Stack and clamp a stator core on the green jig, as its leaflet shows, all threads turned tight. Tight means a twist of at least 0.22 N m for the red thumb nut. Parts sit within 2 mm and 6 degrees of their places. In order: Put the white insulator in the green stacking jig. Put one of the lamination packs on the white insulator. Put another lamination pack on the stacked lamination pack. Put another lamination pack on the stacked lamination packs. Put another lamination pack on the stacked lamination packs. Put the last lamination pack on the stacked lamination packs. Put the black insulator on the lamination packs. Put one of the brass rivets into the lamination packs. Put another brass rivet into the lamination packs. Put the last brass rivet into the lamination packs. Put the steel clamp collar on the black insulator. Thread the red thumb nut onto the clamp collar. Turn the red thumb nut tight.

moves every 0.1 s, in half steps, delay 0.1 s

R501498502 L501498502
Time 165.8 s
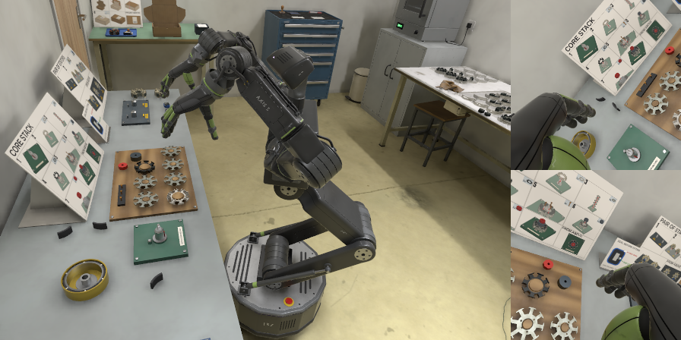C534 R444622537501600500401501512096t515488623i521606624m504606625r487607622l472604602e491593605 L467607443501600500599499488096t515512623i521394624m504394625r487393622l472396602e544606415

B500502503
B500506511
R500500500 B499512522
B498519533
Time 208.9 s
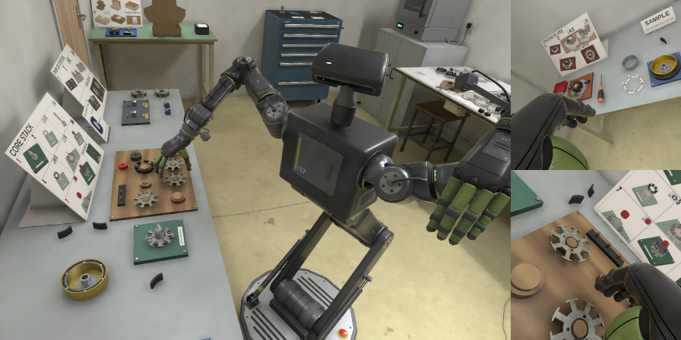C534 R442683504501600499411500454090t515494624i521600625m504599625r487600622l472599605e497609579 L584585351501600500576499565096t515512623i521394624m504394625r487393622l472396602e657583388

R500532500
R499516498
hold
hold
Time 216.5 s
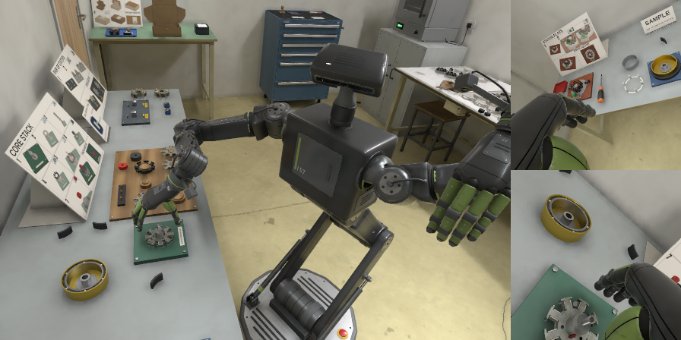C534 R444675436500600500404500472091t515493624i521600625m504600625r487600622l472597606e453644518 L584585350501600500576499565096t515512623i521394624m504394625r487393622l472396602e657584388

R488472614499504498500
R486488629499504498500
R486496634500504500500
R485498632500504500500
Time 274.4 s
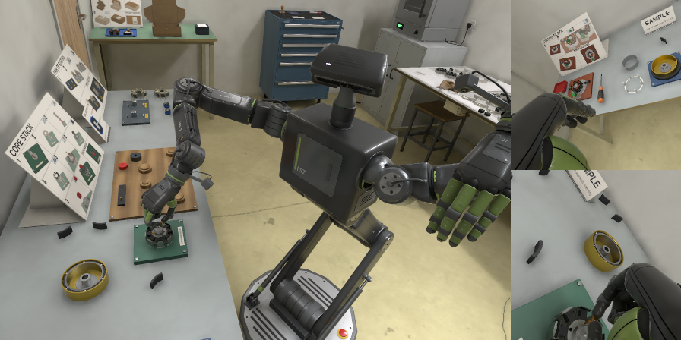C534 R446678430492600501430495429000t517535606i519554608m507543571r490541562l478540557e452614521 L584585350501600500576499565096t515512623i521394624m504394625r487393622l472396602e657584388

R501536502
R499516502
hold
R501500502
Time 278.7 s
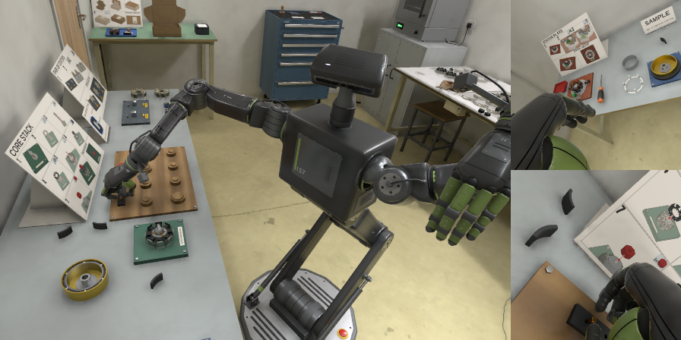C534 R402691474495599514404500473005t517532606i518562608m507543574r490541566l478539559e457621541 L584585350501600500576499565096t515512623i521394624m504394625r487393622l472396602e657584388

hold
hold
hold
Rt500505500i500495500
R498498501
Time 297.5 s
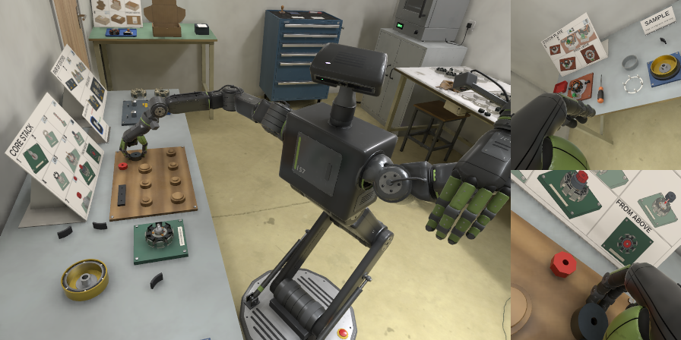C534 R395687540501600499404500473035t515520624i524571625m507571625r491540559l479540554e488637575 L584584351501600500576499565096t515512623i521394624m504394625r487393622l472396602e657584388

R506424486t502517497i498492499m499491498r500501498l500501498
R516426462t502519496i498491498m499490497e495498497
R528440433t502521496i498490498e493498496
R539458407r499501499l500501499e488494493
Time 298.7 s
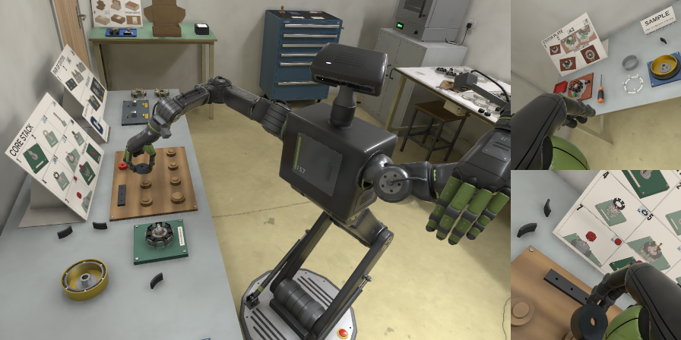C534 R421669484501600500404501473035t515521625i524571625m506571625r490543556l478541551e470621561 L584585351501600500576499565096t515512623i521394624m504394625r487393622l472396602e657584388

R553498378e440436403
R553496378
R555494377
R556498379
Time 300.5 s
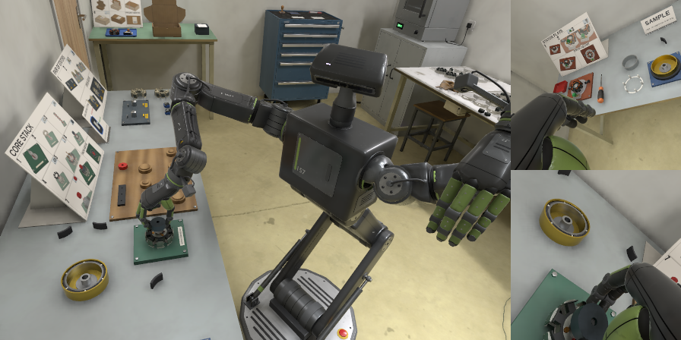C534 R444676433502600500404502473035t515521625i524571625m506571625r490543556l478541551e453605512 L584585350501600500576499565096t515512623i521394624m504394625r487393622l472396602e657584388

hold
hold
R500500500502500501500
R500504500
R498508501
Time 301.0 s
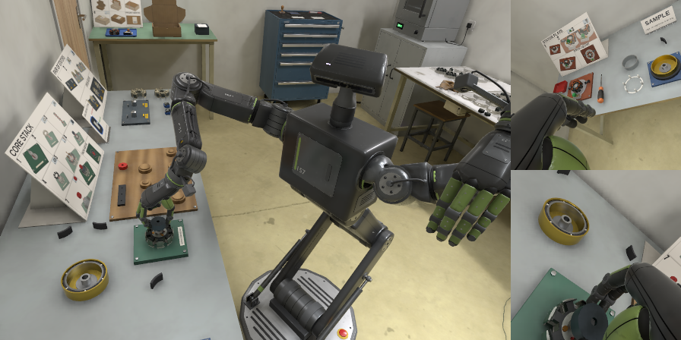C534 R444677433501600501404501473035t515521625i524571625m506571625r490543556l478541551e453605512 L584585350501600500576499565096t515512623i521394624m504394625r487393622l472396602e657584388

R499508502
R499506502
R501506502
R501508502
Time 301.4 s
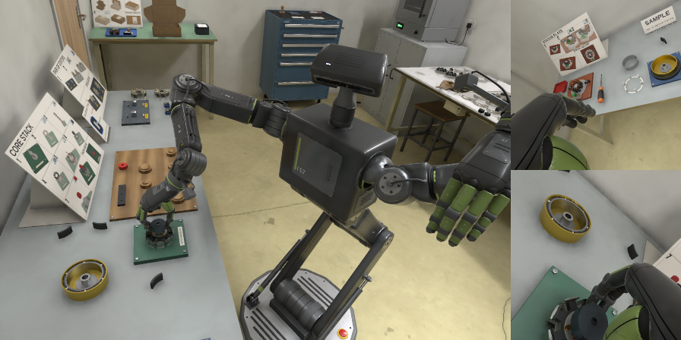C534 R444678433501600501404501473035t515521625i524571625m506571625r490543556l478541551e452607511 L584585350501600500576499565096t515512623i521394624m504394625r487393622l472396602e657584388

R502508501
R502508501
R501508502
R501506502
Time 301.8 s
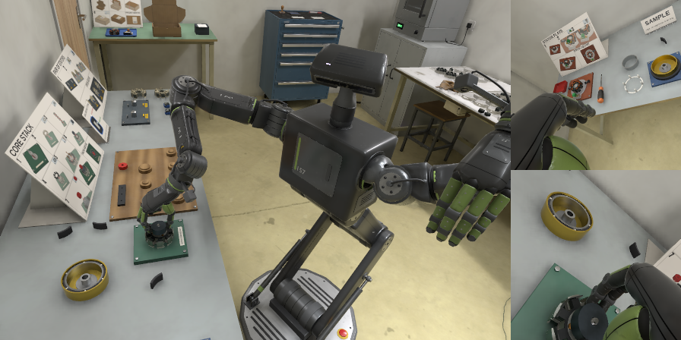C534 R444681433501600501404501473035t515521625i524571625m506571625r490543556l478541551e452608511 L584585350501600500576499565096t515512623i521394624m504394625r487393622l472396602e657584388

R501504502
hold
hold
Rt500520495m501490496
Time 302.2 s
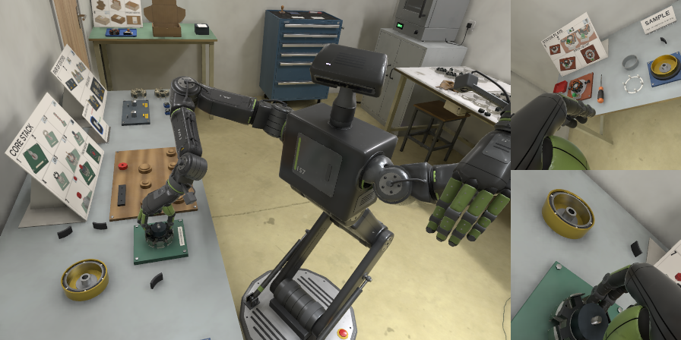C534 R444682433501600501404501473035t515521624i524571625m506571625r490543556l478541551e452608511 L584585350501600500576499565096t515512623i521394624m504394625r487393622l472396602e657584388

hold
Rt500515497i499492499m501492498
R501500502t501505499i500497499m499497499
Rt501499500i500501500m499501500
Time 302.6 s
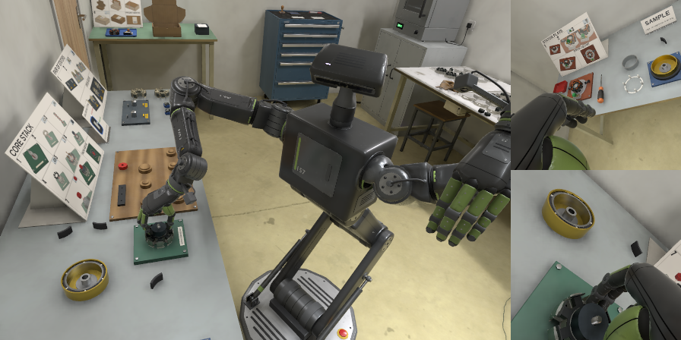C534 R444682433501600501404501473035t514521624i524571626m507571625r490543556l478541551e452608511 L584585350501600500576499565096t515512623i521394624m504394625r487393622l472396602e657584388

Rt501497500i500503500m499503500
Rt501495500i500505500m500505500
Rt501492500i500509500m500509500r500498504l500500503
R501496502t500495500i500507500m500506500r500499503l500499503
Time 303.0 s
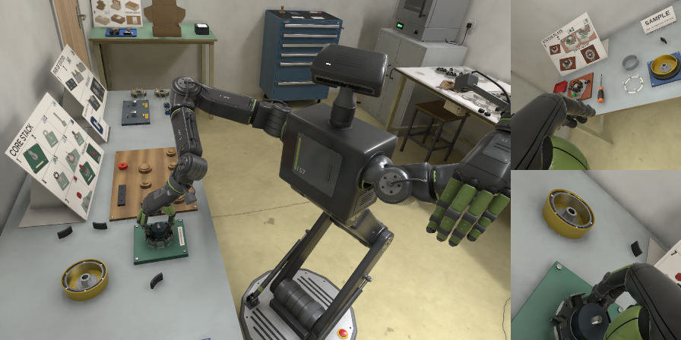C534 R444682433501600501404501473043t515517624i524575625m506575625r490543556l478541551e452608511 L584585350501600500576499565096t515512623i521394624m504394625r487393622l472396602e657584388

R501480502i500503500r500498507l501498506
R499460502i500501500l500499504
R490450516500498500500r500500504l500500503e507476525
R481452533500496500500r500500502l500500502
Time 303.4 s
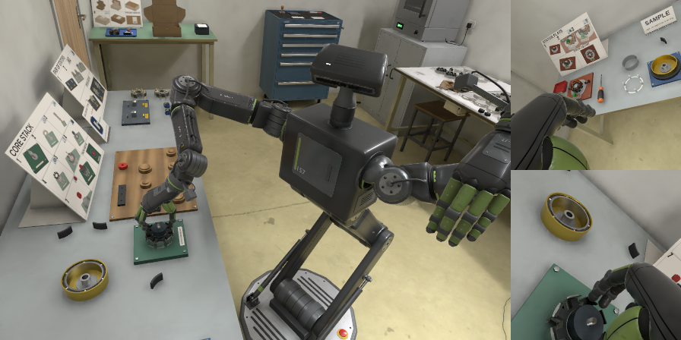C534 R444676434501600501404501473052t515513624i524580625m506580625r490541563l478540557e453605514 L584585350501600500576499565096t515512623i521394624m504394625r487393622l472396602e657584388

R462464561500492500500t500501500r500500502
R445478587500488500500
R433490605500486500500r500500502l500500501
R428498615500486500500e540538626
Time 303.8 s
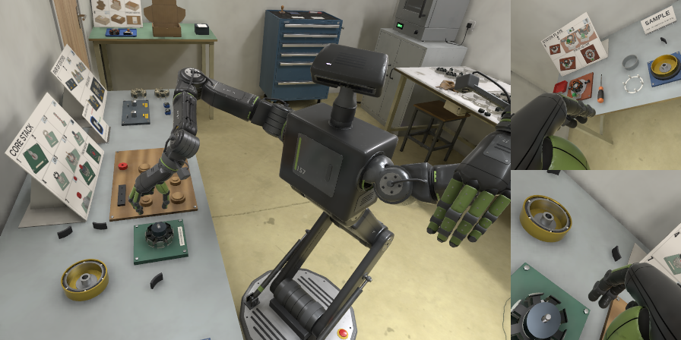C534 R435670448501600501406501467051t515514624i524580625m506580625r490541565l478540558e457609536 L584585350501600500576499565096t515512623i521394624m504394625r487393622l472396602e657584388

R427500618499486498500e548546617
R430498615500486500500l501499501e551552602
R430500615500486500500e552550583
R427502614500486500500e549544567
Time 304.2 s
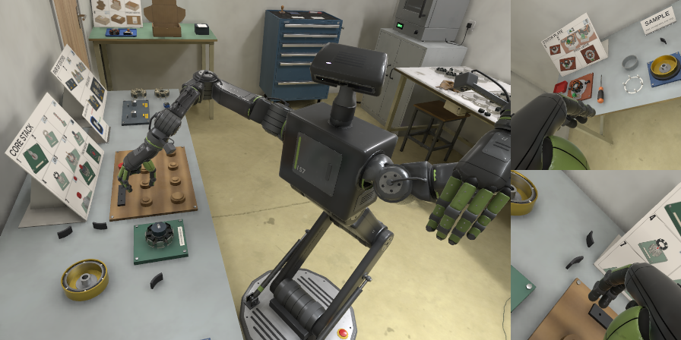C534 R419670473501600500410501457051t515514624i524580625m506580625r490541566l479539560e468619558 L584585351501600500576499565096t515512623i521394624m504394625r487393622l472396602e657584388

R427508614500486500500
R429518613500484500500
R429536613500484500500
R431550610501486502500
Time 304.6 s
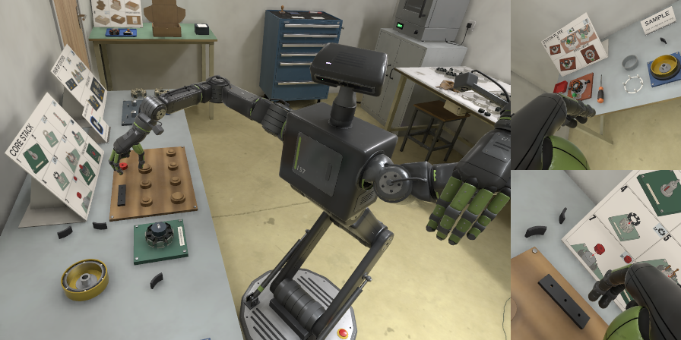C534 R402674501502600499416501446051t515514624i524580625m506580625r490541566l479539560e475626567 L584585351501600500576499565096t515512623i521394624m504394625r487393622l472396602e657584388

R435554603501486502500
R445548587501488502500
R460530560501492502500
R477514534501494502500
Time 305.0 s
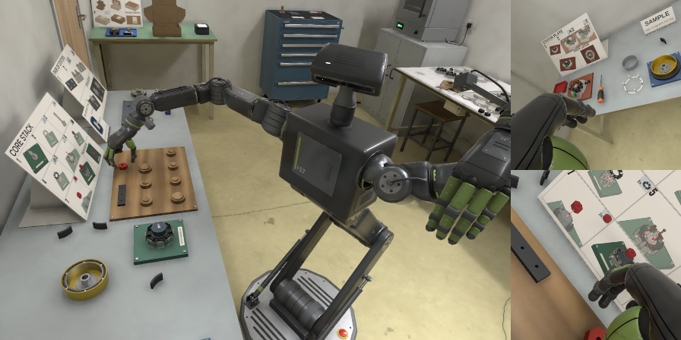C534 R390684519501600499420500440051t515514624i524580625m506580625r490541566l479539560e475626566 L584584351501600500576499565096t515512623i521394624m504394625r487393622l472396602e657584388

R490504516
hold
hold
hold
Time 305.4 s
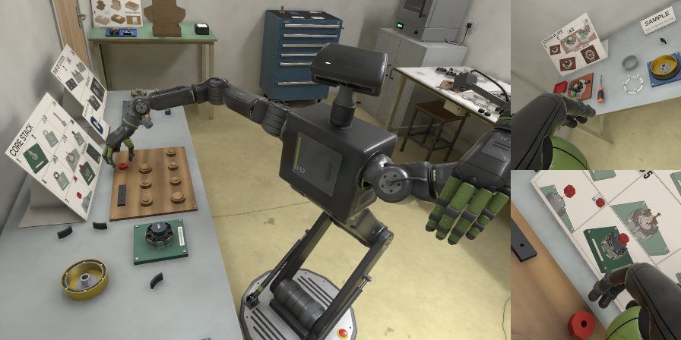C534 R388685522501600499422500438051t515514624i524580625m506580625r490541566l479539560e474626566 L584585351501600500576499565096t515512623i521394624m504394625r487393622l472396602e657584388

hold
R501498498
R501498496
R501498496
R501498496
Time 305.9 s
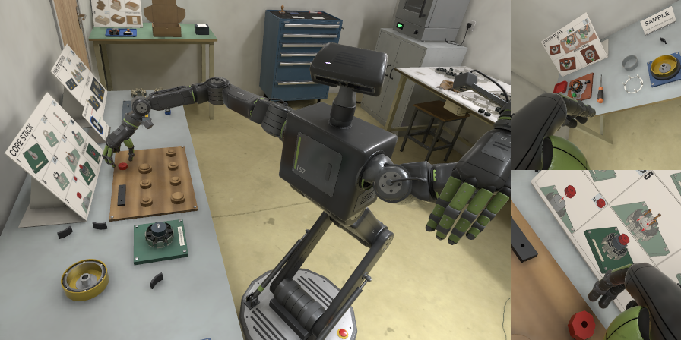C534 R388685521501600499422500438051t515514624i524580625m506580625r490541566l479539560e474626566 L584585351501600500576499565096t515512623i521394624m504394625r487393622l472396602e657584388

hold
hold
R500510500
R500520500
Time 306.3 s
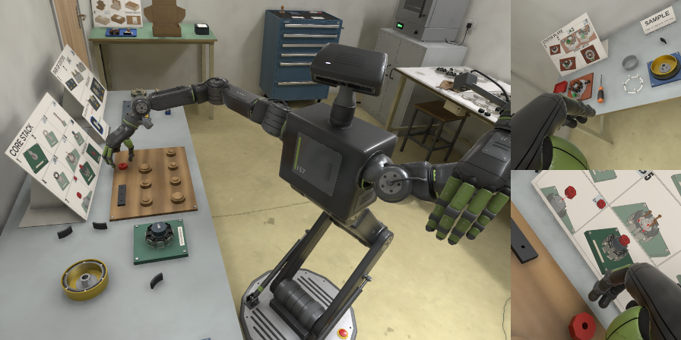C534 R388686521501600499422500438051t515514624i524580625m506580625r490541566l479539560e474626565 L584585351501600500576499565096t515512623i521394624m504394625r487393622l472396602e657584388

R502522499502500499500
R501516498
R499508498
hold
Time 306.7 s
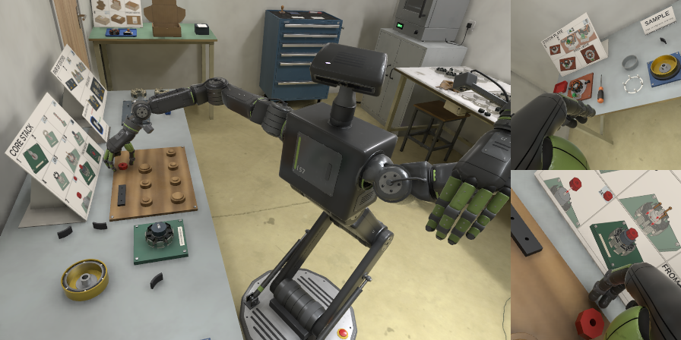C534 R388689521501600499422500438051t515514624i524580625m506580625r490541566l479539560e473626565 L584585351501600500576499565096t515512623i521394624m504394625r487393622l472396602e657584388

hold
hold
Rt500512500i500488500m500488500
hold
Rt500511500i500488500m500488500
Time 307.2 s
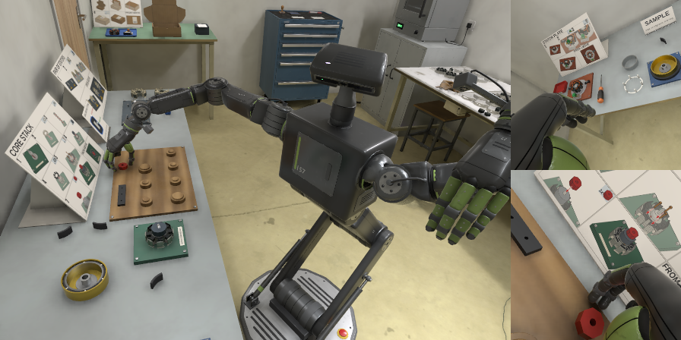C534 R388689521501600499422500438031t515523625i524570626m506570626r490541566l479539560e473626565 L584585351501600500576499565096t515512623i521394624m504394625r487393622l472396602e657584388

Rt500511500i500489500m500488500
Rt500501500i500499500m500495500
Rt501503499i499498499m500499499
Rt502511496i499496498m500498497r500500498l500501498
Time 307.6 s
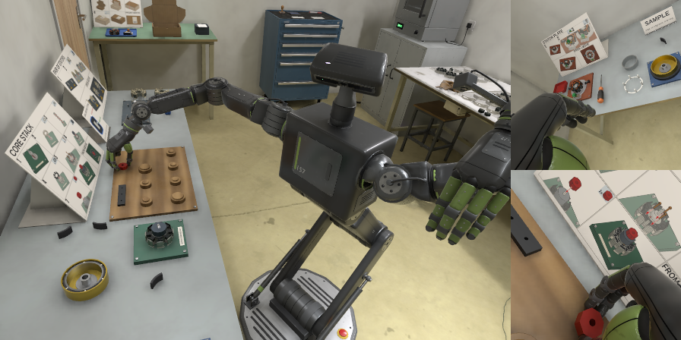C534 R388689521501600499422500438028t515523625i524567626m506566626r490541566l479539560e473626565 L584585351501600500576499565096t515512623i521394624m504394625r487393622l472396602e657584388

Rt502514496i499494498m500496497r500500497l501500497
hold
R501498498i499492498m500494498r500500497l501500497
Rr500500497
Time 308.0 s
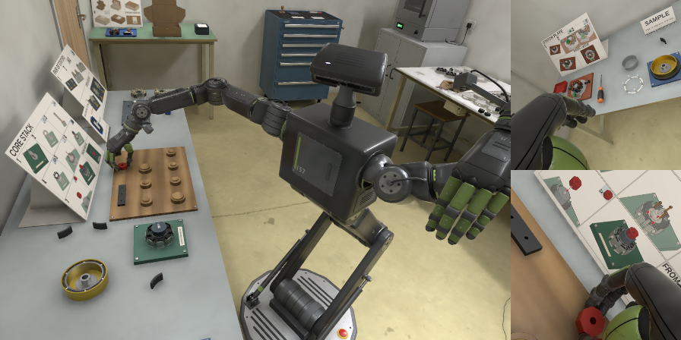C534 R388689521501600499422500438026t515526624i524567625m506566625r490541563l480539557e473626565 L584585351501600500576499565096t515512623i521394624m504394625r487393622l472396602e657584388

Rl500500497
R499490498t501512497r500500497l500500498
R499474498
R501452496500498500500m500495499r500500497l500501498
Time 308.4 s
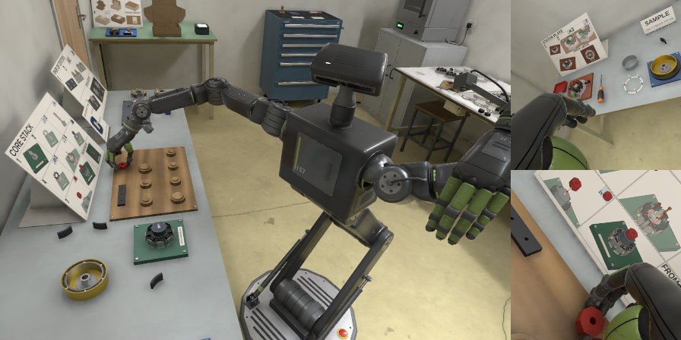C534 R388687521501600499422500438025t515526624i524567625m506566625r491540560l479539554e474626565 L584585351501600500576499565096t515512623i521394624m504394625r487393622l472396602e657584388

R506428492500496500500
R515420475500482500500
R531428449500460500500i498492498m500494498r499501498l500501499
R547446421500436500500t501514497i498491498
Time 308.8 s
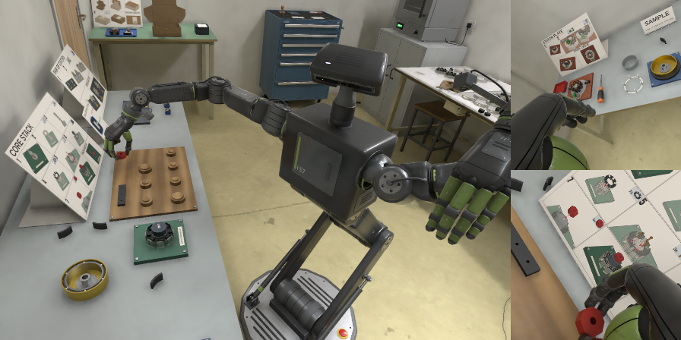C534 R392672516501600499432500427025t515526624i524567625m506566625r490541558l479540552e474625566 L584584351501600500576499565096t515512623i521394624m504394625r487393622l472396602e657584388

R561464398500416500500t501516496i498490497m500493497l500501499
R570480385499406498500m500492497r500501499l500501499
R571492381499404498500t502517495r500502499
R573498380500404500500e450468429
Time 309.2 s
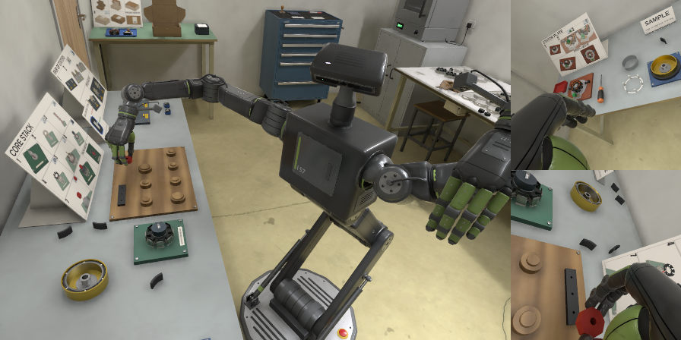C534 R406667493501600500492500400025t514526624i524566625m506566625r490542556l478542551e467621557 L584585351501600500576499565096t515512623i521394624m504394625r487393622l472396602e657584388

R573500380500402500500e448470415
R573498382499402498500e447478401
R575502381501402498500e449482384
R573500380499404498500e458484375
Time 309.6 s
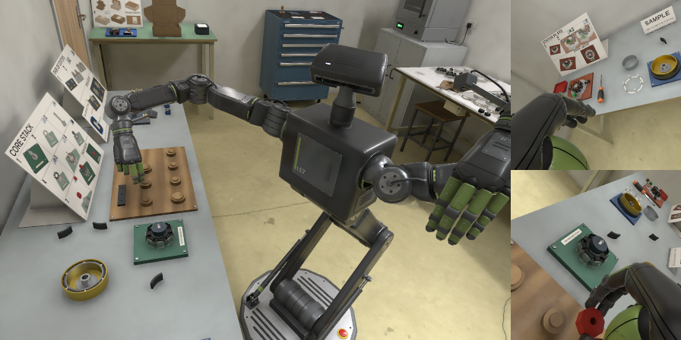C534 R422667468501600500561500421025t514526624i524567625m506566625r490543556l478542551e456615536 L584585351501600500576499565096t515512623i521394624m504394625r487393622l472396602e657584388

R573498382499404498500e467488362
R572498385500406500500e480494356
R570500391500410500500e494498354
R560500409500424500500e505500369
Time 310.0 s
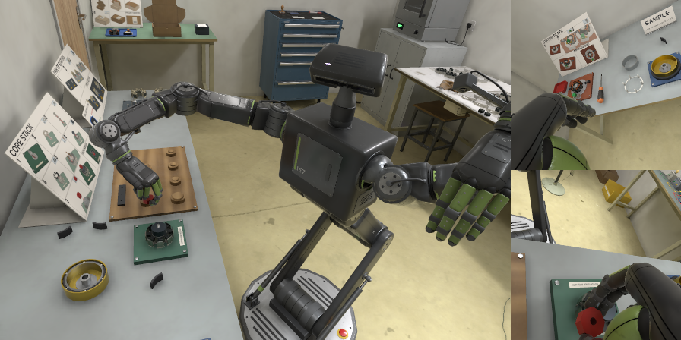C534 R437667443501600500598499480025t514526624i524567625m506566625r490543556l478542551e451613505 L584585350501600500576499565096t515512623i521394624m504394625r487393622l472396602e657584388

R545504432500444500500e512502400
R527512458500464500500
R512524484500484500500t503515497i499491498m500494498
R502526499498496501500t503512498i499493499m500495499
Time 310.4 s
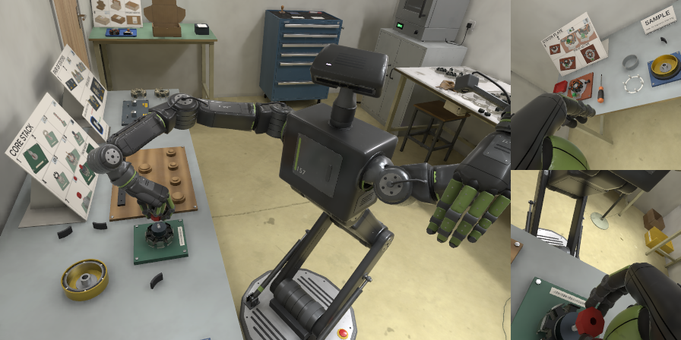C534 R444670432501600501600499509025t514526624i524567625m506566625r490543556l478542551e453615490 L584585350501600500576499565096t515512623i521394624m504394625r487393622l472396602e657584388

R499516504
R501506502m500495498
R501500502500500500500i499492498
hold
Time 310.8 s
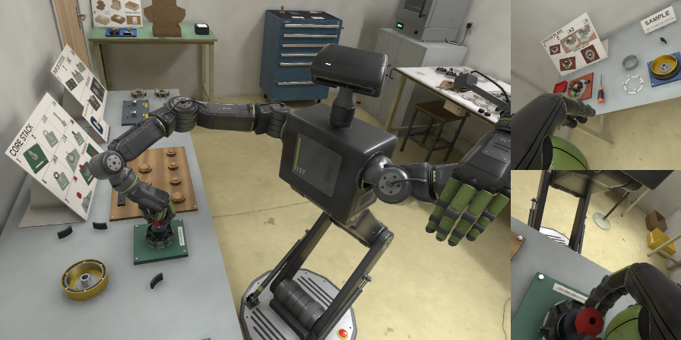C534 R444673432501600500600499510025t515526625i524567626m506566625r490543556l478542551e453616490 L584585350501600500576499565096t515512623i521394624m504394625r487393622l472396602e657584388

hold
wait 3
R500498506
hold
hold
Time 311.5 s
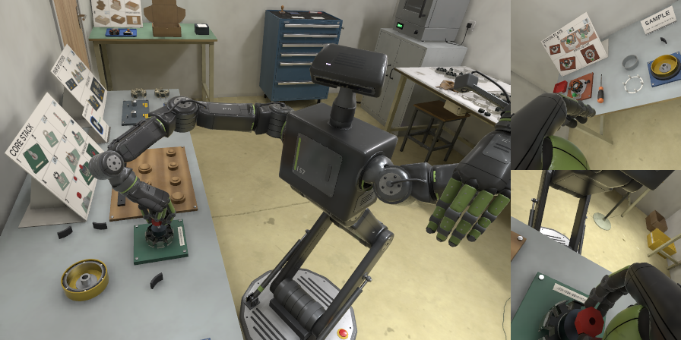C534 R444673433501600500600499509025t515525625i524567626m506565625r490543556l478542551e452616491 L584585350501600500576499565096t515512623i521394624m504394625r487393622l472396602e657584388

hold
R501500502499500498500
R502502499499500496500
R502504499
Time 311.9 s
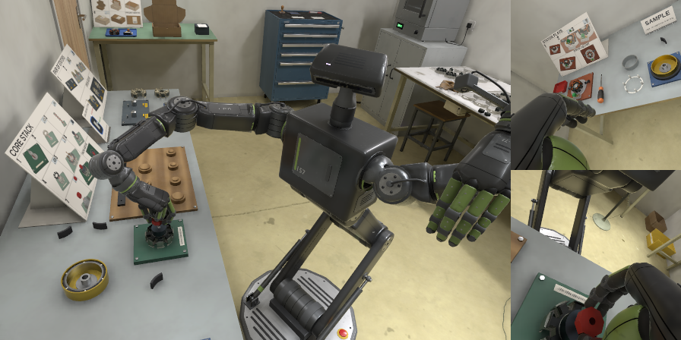C534 R444673433503600500600497509025t515525625i524567626m506565625r490543556l478542551e452617490 L584585350501600500576499565096t515512623i521394624m504394625r487393622l472396602e657584388

R501504502t500512497m500496499
R501506502
R501506502
R501506502
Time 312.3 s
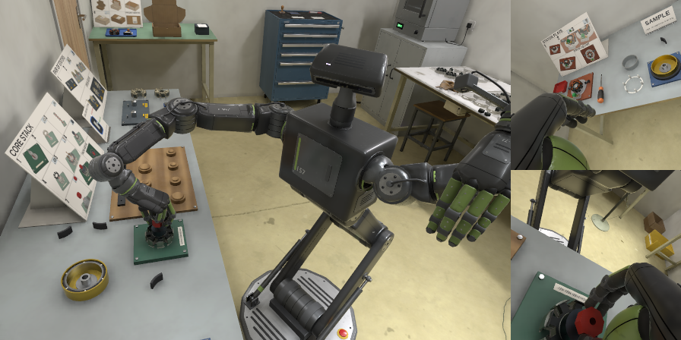C534 R444675433503600500600497509025t514526624i524567626m506566625r490543556l478542551e452618490 L584585350501600500576499565096t515512623i521394624m504394625r487393622l472396602e657584388

R501506502
hold
R501500502t502513497m500495498
Rt502515496i498491497
Rt503517495i498490497m500494497
R501500502500502500500t503518495m500493497
R501500504501520502500
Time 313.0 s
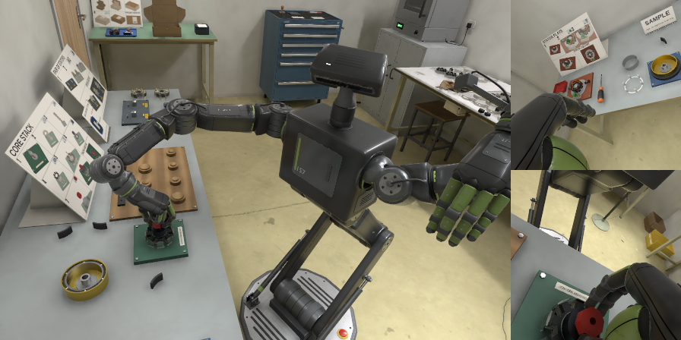C534 R444675433503600500600497509025t515526624i524566625m506565625r490543556l478542551e452618490 L584585350501600500576499565096t515512623i521394624m504394625r487393622l472396602e657584388

R499498504501544502500t503517495m500494498e492490544
R499498504501576502500t503519495i498490497m500493498
R499500504501602502500e491488603
R499500504498612501500
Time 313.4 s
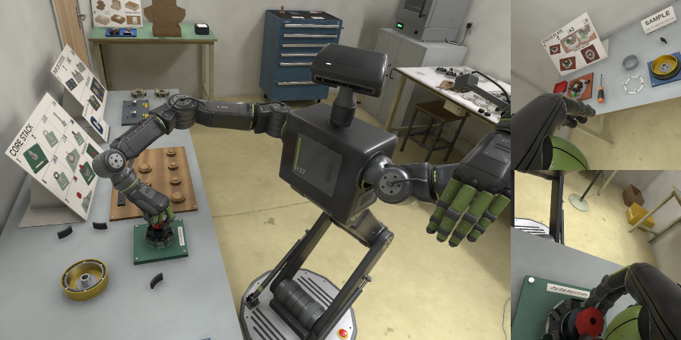C534 R444675433501600501595499468025t514526624i524566625m506565625r490543556l478542551e451616505 L584585350501600500576499565096t515512623i521394624m504394625r487393622l472396602e657584388

R499500504498614501500e507480608
R499498504498606501500
R501500504498596501500
R501500502498584501500e516462547
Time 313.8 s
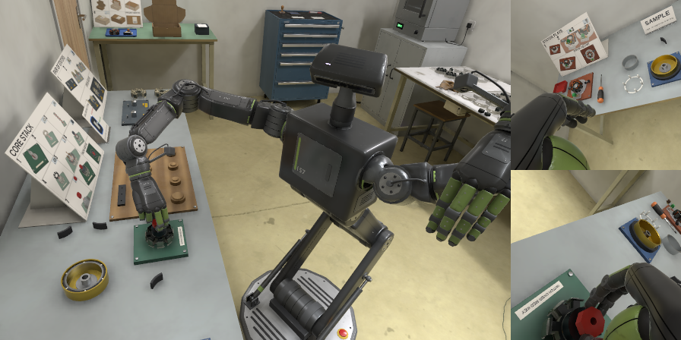C534 R444675433501600501542500409024t513527624i524567625m506566625r490543556l478542551e453611524 L584585350501600500576499565096t515512623i521394624m504394625r487393622l472396602e657584388

R501498502498570499500t506518495m499492497
R501498502499560498500e514450506
R501498502500556500500
R501498502501556502500e511460495
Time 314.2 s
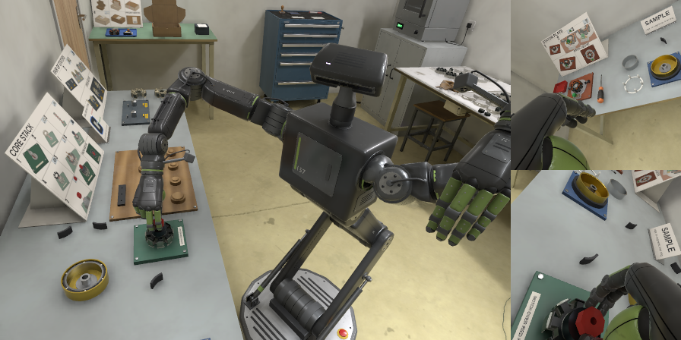C534 R444676433502600500487500401024t514526624i524567625m506565625r490543556l478542551e456601527 L584585350501600500576499565096t515512623i521394624m504394625r487393622l472396602e657584388

R502500501501556502500e503488497
R502500501502556499500e496512499
R502500501500556500500e491526497
R500500500500564500500e486536488
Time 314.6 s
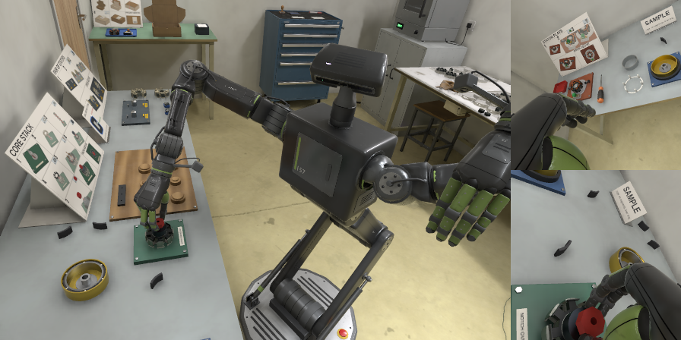C534 R444676433502600500448501414024t514526624i524567625m505565625r490543556l478542551e456602527 L584585350501600500576499565096t515512623i521394624m504394625r487393622l472396602e657584388

R500500500502586499500e481542464
R500500500502604501500
R500500500501612502500
R500500500501614502500
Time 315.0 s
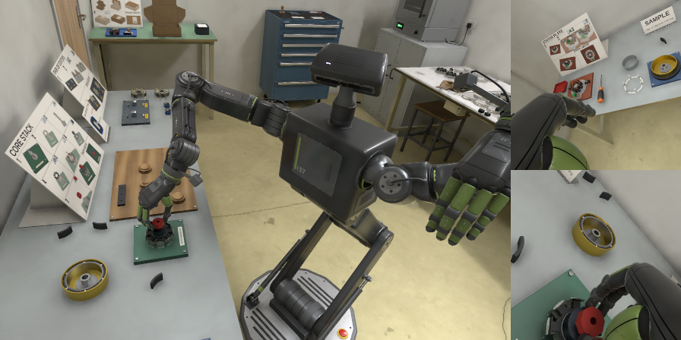C534 R444676433502600500409502459024t515526624i524567625m505565625r490543556l478542551e452607514 L584585351501600500576499565096t515512623i521394624m504394625r487393622l472396602e657584388

R500500500502616501500e504490388
R500500500502614501500e514486387
R498500501502614501500
R498500501502616499500e519504411
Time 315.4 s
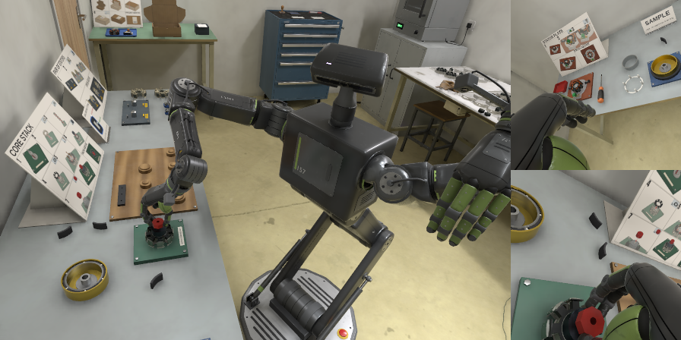C534 R444676433501600500409501542024t515526624i524567625m505565625r490543556l478542551e454606492 L584585350501600500576499565096t515512623i521394624m504394625r487393622l472396602e657584388

R498500501502616499500e528486419
R498498501501608502500e526492432
R498498501501586502500e517502453
R496498501500560500500e514498469
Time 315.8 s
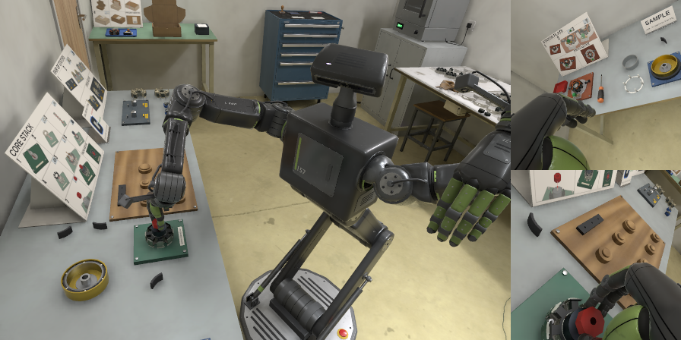C534 R444676433501600500474500596024t515526624i524567625m505565625r490543556l478542551e459604479 L584585350501600500576499565096t515512623i521394624m504394625r487393622l472396602e657584388

R496498501500530500500
hold
R496498501500502500500
hold
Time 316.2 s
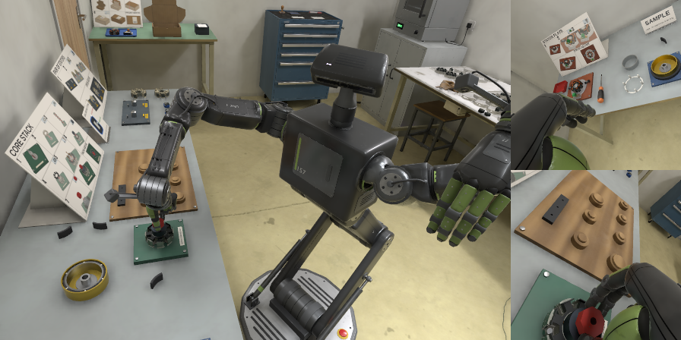C534 R444676433501600501487500599024t514526624i524567625m505565625r490543556l478542551e460604477 L584585350501600500576499565096t515512623i521394624m504394625r487393622l472396602e657584388

hold
Rt503512497i499493498m500496498
R497500503t501503500i500498500m500499500
Rt500498500i500502500m500501500
R496498501500498500500t500497500i500504500m500504500
R498500501500480500500t500494500i500507500m500508500r500500501l500500501
R499500502500458500500t501494500i500506500m501509500r500498504l500498504
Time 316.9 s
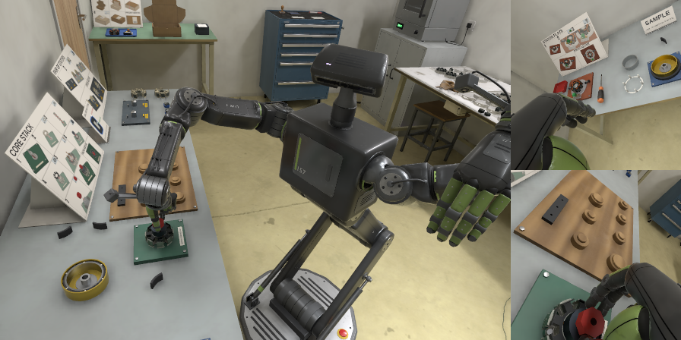C534 R444676433501600501485499599030t514523624i524570625m505568625r490543556l478542551e460604477 L584585350501600500576499565096t515512623i521394624m504394625r487393622l472396602e657584388

R499498502500430500500t501496500r500499503l500499503e497474526
R501496502500404500500m501502500r500498506l501498505
R502496501500392500500l500500503
R501498502500392500500r500500504l500500503e489474568
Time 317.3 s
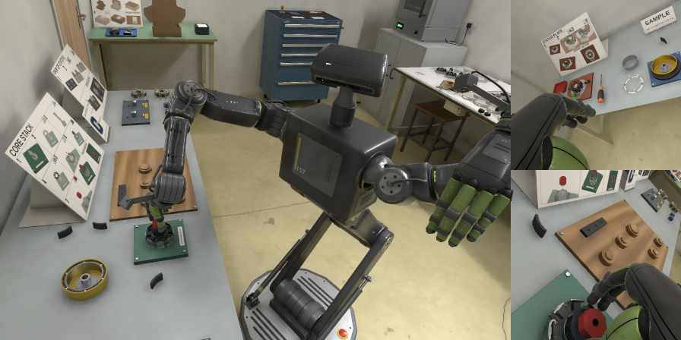C534 R444676433501600501432500574041t515519624i524575625m506575625r490541561l478540555e458598486 L584585350501600500576499565096t515512623i521394624m504394625r487393622l472396602e657584388

R499498502499394498500r500500502l500500502
R501498502499394498500r500500502e479510596
R501498502498392501500r500500502l501500501
R501500502498392501500r500500502l501500501
